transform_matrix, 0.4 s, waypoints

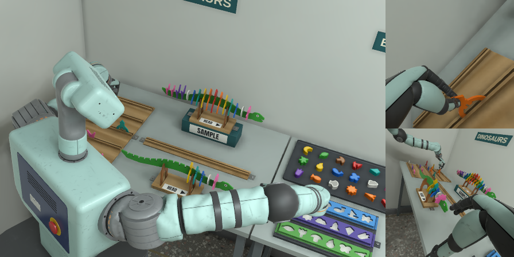R 500 -235 172, -32 32 -89, 41 89 17, 81, tips 13 -10 103, 18 89 104, 3 90 105. L 528 573 78, 1 0 -100, -90 -43 -1, 0, tips 13 -33 104, 14 -45 105, 5 -37 60. Base. Camera -416 -812 1354, 54 53 -65, 74 -67 7
right matrix: -0.854 0.413 -0.317 0.500 0.315 0.894 0.317 -0.235 0.415 0.171 -0.894 0.172; gripper: 0.081; thumb: 0.013 -0.010 0.103; index: 0.018 0.089 0.104; middle: 0.003 0.090 0.105
left matrix: 0.431 -0.903 0.006 0.528 -0.903 -0.431 0.000 0.573 0.002 -0.005 -1.000 0.078; gripper: 0.000; thumb: 0.013 -0.033 0.104; index: 0.014 -0.045 0.105; middle: 0.005 -0.037 0.060
base: 0.000 0.000 0.000

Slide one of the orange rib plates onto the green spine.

right matrix: -0.854 0.413 -0.316 0.499 0.315 0.894 0.318 -0.235 0.414 0.172 -0.894 0.172
left matrix: 0.430 -0.903 0.006 0.528 -0.903 -0.430 0.000 0.573 0.002 -0.005 -1.000 0.082; thumb: 0.014 -0.039 0.103; index: 0.015 -0.040 0.104; middle: 0.005 -0.037 0.056
